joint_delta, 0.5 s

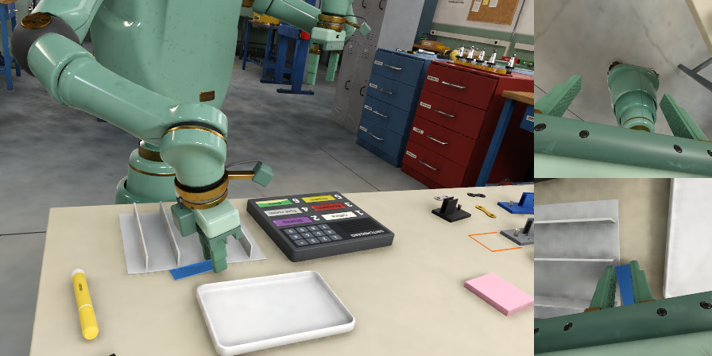R joints 49 51 -47 65 108 -93 -34, 508 -408 21, 3 29 -96, 90 -42 -10, 21. L joints 71 41 -58 126 141 -147 137, 379 172 226, 0 0 -100, 0 -100 0, 110. Torso joints 346. Camera 815 -852 381, -44 82 -38, 85 52 14

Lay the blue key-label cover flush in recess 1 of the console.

R540490484570510464612494 L500500500500500500499500
